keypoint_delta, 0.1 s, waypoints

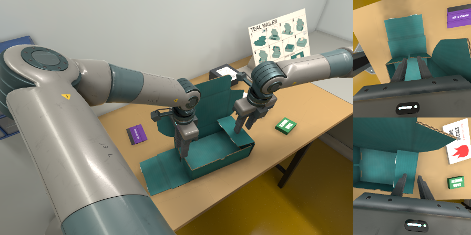R 212 592 522, -6 98 17, 92 -1 38, 39. L -20 614 449, -8 100 2, -38 -4 92, 36. Base. Camera 692, -4 71 71, 100 6 0

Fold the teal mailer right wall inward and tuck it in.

R497513483483492522491493525 L498518498510502488506497496 B500500500
